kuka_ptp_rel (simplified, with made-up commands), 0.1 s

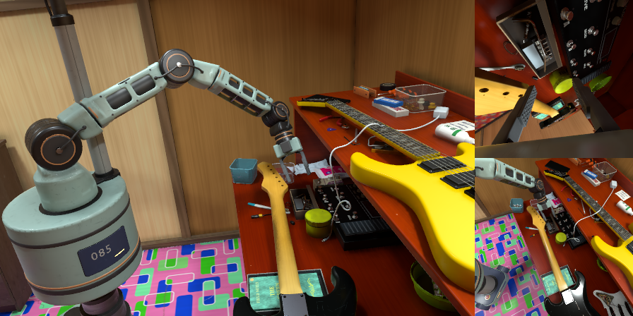R joints -77 66 -22 66 -20 52 141, 434 582 125, 53 -23 -82, 77 54 35, 59. Torso joints 178. Camera 1031 -352 704, -62 67 -41, 76 65 -10

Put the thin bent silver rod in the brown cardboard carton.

PTP_REL {A1 -0.07, A2 -2.45, A3 1.01, A4 3.07, A5 -1.06, A6 0.69, A7 0.23}
GRIP(78.5)
